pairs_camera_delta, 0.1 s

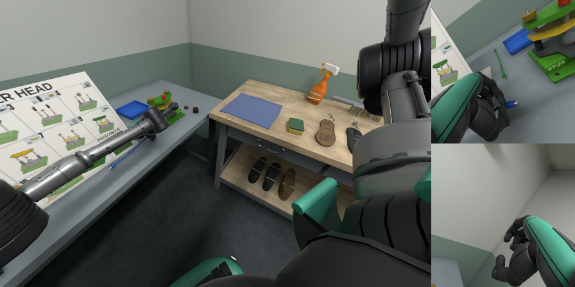R -7 -380 194, -42 1 91, -29 -95 -13, 15, tips 17 26 106, 17 68 108, 6 44 74, -10 40 66, -21 39 59. L -289 -24 616, -15 55 82, 86 49 -17, 0, tips 16 -38 106, 19 -52 109, 6 -45 63, -10 -42 56, -22 -42 51. Base. Head -30 38. Camera 455, 6 -71 -70

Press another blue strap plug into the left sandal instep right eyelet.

R: position x=+0 y=+0 z=-1 grip=-1 thumb thumb_x=+0 thumb_y=+0 thumb_z=+0 index index_x=+1 index_y=+0 index_z=-1 middle middle_x=+0 middle_y=+0 middle_z=+0 ring ring_x=+0 ring_y=+0 ring_z=+0 little little_x=+1 little_y=+0 little_z=+0 | L: position x=-5 y=-25 z=-42 rotation rx=-0.1 ry=+0.0 rz=+0.0 thumb thumb_x=+3 thumb_y=-9 thumb_z=-5 index index_x=+2 index_y=+10 index_z=-7 middle middle_x=+0 middle_y=+0 middle_z=+0 ring ring_x=+0 ring_y=-1 ring_z=-1 little little_x=+1 little_y=+1 little_z=+0
